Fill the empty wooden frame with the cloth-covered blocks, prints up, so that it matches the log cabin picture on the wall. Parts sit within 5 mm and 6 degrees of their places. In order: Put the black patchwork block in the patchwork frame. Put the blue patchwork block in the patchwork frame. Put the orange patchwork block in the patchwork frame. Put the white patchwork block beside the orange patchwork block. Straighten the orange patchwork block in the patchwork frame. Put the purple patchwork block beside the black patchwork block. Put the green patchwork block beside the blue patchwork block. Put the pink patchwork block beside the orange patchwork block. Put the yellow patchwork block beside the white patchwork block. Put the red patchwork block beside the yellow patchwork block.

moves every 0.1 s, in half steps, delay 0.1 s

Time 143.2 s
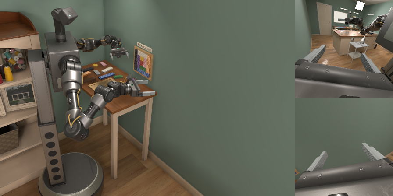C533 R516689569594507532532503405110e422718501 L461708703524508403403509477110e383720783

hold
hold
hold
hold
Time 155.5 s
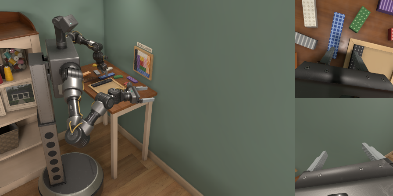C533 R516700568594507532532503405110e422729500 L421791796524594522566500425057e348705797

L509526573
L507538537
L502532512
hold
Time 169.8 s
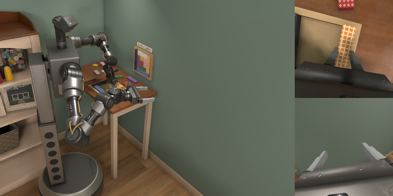C533 R516700568594507532532503405110e422729500 L448798739524595521566500424038e414701775

L500512494501500498510
hold
hold
hold
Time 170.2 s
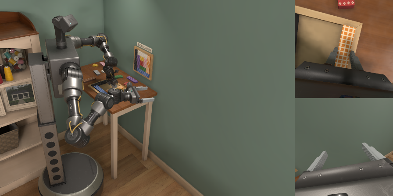C533 R516700568594507532532503405110e422729500 L448799739524595521565501424038e415702774

hold
hold
hold
hold
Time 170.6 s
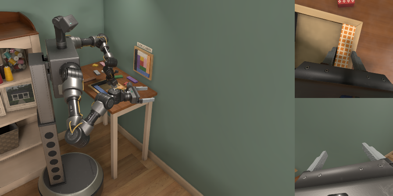C533 R516700568594507532532503405110e422729500 L448800738524595521565500424048e415703774

hold
hold
L500472504
L496446516500498500500
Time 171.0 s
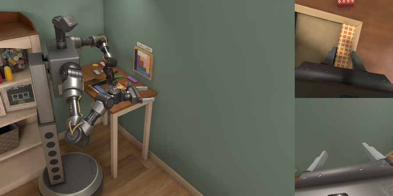C533 R516700568594507532532503405110e422729500 L448800738525595521565500424048e415702774

L485438552500496500500
L471454592500494500503e419454567
L461474622501492498500e389466578
L457490632501490498500
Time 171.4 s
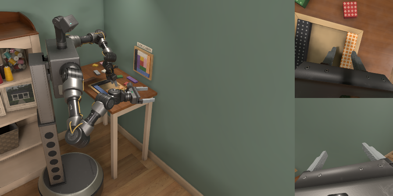C533 R516700568594507532532503405110e422729500 L445790750524594522568500426051e402693785

L458498636503490499500
L460498635503490499500
L460496635501492498500
L459496632501492498503
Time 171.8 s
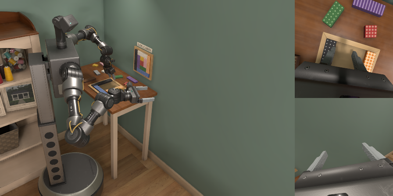C533 R516700568594507532532503405110e422729500 L437789777523594525572500431051e377692796

L459496634501490498500e407490516
L459498634503490499504
L461496633503490499500
L459498632502492501500
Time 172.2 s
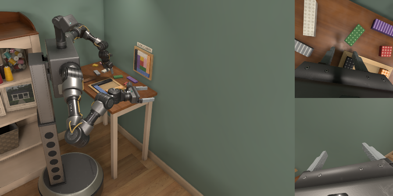C533 R516700568594507532532503405110e422729501 L429788803523594527576500436055e361691799

L460498631501492498500
L459502628501492498500
L463512617503492499500
L472524596503492499503
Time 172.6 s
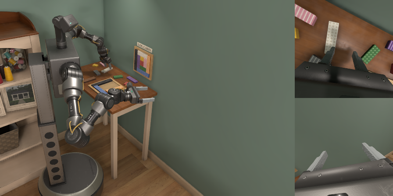C533 R516700568594507532532503405110e422729501 L421788828522594528580500440055e354692799

L483540558e522514500
L495548524e522516498
L499536502
hold
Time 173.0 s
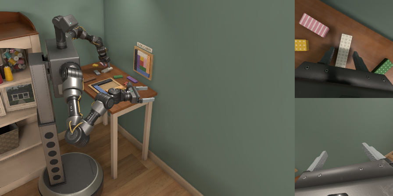C533 R516700568594507532532503405110e422729500 L419796839521593529581500442058e358695799

hold
hold
L500500500
hold
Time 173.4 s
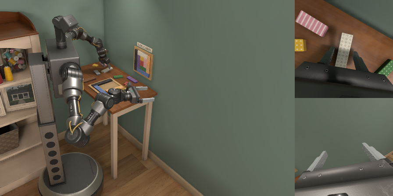C533 R516700568594507532532503405110e422729500 L418797839521593530582500442058e357695799

hold
hold
L501514498
L503528499499500502500
L503530499
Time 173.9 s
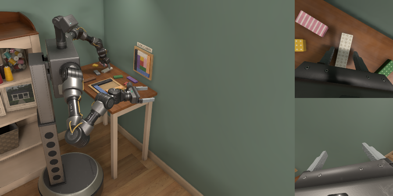C533 R516700568594507532532503405110e422729500 L418799838521593530582500442058e359696798

L503520499
L500510500
hold
hold
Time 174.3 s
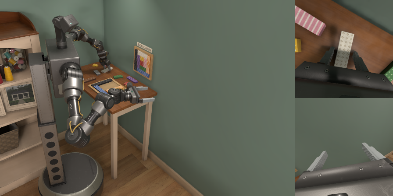C533 R516700568594507532532503405110e422729500 L419802838520593529582500442058e360698798

L500500500500500500467
L500500500
hold
hold
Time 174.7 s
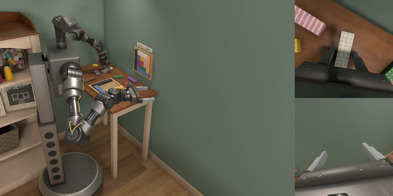C533 R516700568594507532532503405110e422729500 L419802838521593529582500442043e360698798

hold
hold
hold
hold
L500472500
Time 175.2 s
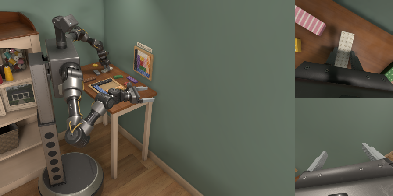C533 R516700568594507532532503405110e422729500 L419802838521593529582500442038e360698798

L502444496500502500500
L509420478500514500500
L518424456500530500500
L527448433499546502500
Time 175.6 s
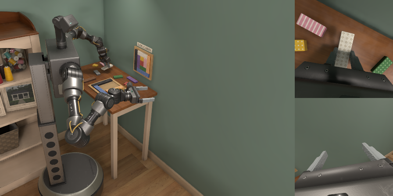C533 R516700568594507532532503405110e422729500 L420790834523593528576500435038e354692799

L533478418499558502500
L538496412497562501500
L537500409497564501500e502492501
L536498411497562501500e513490501
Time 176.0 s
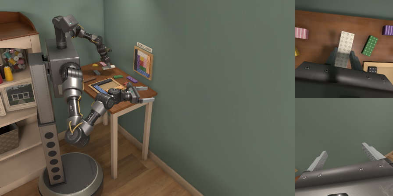C533 R516700568594507532532503405110e422729500 L427787818531594516545501410038e353690799

L534498410499562502500
L535498408499562502500
L535498408499564502500
L533498408499564502500
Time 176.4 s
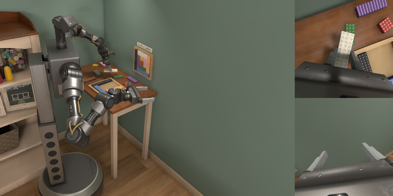C533 R516700568594507532532503405110e422729500 L434786801533594502504501400038e357689799

L532498410499564502500
L530498409499564502500
L530498411499562502500e554490494
L530498411499562502500e561488492
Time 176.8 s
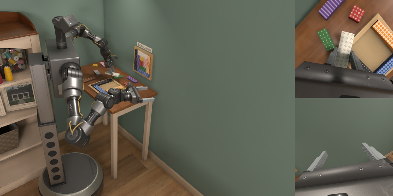C533 R516700568594507532532503405110e422729500 L439786783530595488462501408038e366688798

L529498412499562502500e565492489
L527506416499558502500e567496488
L525518428500550500500
L516534455500534500500
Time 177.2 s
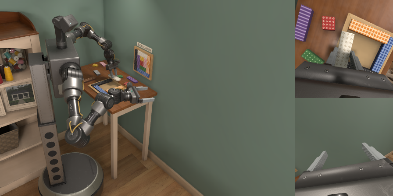C533 R516700568594507532532503405110e422729500 L445788767522595478429500429038e379688795

L506542479500516500500
L500534496
hold
L500502500
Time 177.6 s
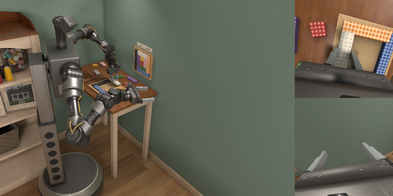C533 R516700568594507532532503405110e422729500 L446794764521595476425500434038e382691794

hold
hold
hold
L497510501
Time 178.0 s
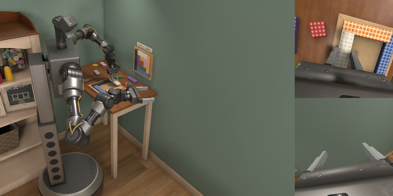C533 R516700568594507532532503405110e422729500 L446794764521595476425500434038e382691794

L497518501
L499518497
L503512497
L505514498497500497500
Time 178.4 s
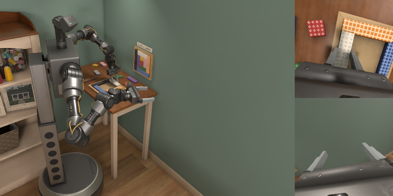C533 R516700568594507532532503405110e422729500 L446797764521595476425500434038e383693794

L504522502494500493500
L501520503493500495500
L501512503497500497510
L503504503
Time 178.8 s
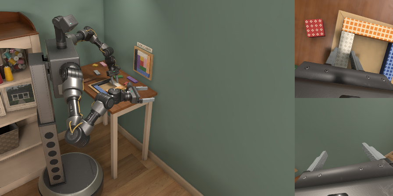C533 R516700568594507532532503405110e422729500 L446800764523593473425500434042e382696794

L502502501500500500500
hold
hold
hold
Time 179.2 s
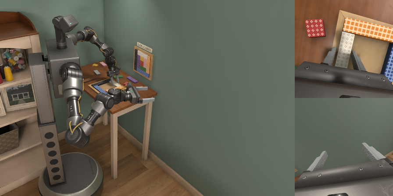C533 R516700568594507532532503405110e422729500 L446800764523593473425500434048e383696794

L498476499
L499456493500500500489
L493454465
L481472434502500501478
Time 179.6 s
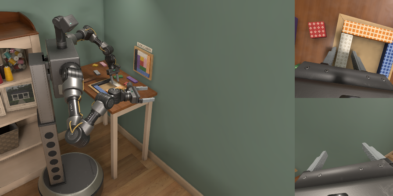C533 R516700568594507532532503405110e422729500 L446794762524593473425500434047e381693795

L475486412e510492497
L476494406501500503482e522496494
L476498406e530500490
L476500406501500503492
